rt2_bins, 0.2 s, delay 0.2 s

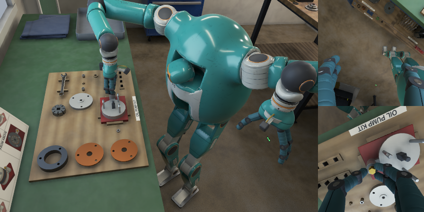R 341 -231 85, 0 1 -100, 76 65 1, 13, tips 0 -16 146, 12 15 147, -12 14 147. L 233 399 265, 1 0 -100, 0 -100 0, 126, tips 0 75 145, 12 -74 147, -12 -74 147. Base. Camera 787 512 822, -51 -50 -69, -75 66 7

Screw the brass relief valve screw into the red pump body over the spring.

0 129 128 128 128 128 206 229 128 128 128 128 128 128 128 128 128 128 128 128 128 128 128 0 128 128 128 128 128 128 128 128 128 128 128 128
